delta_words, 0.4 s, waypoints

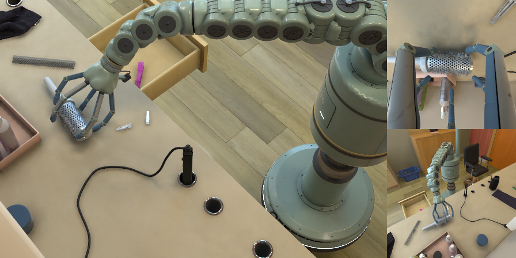R -303 1267 793, -57 75 -35, -16 -52 -84, 120, tips 0 -66 191, 63 -20 192, 39 54 191, -39 54 192, -63 -20 192. Camera 2222, 2 86 52, 100 -2 0

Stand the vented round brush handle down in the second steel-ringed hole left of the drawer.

R left 5 down 12 near 3 tipaway 0 close 23t500502500i486505500m491487500r509489500l514505500
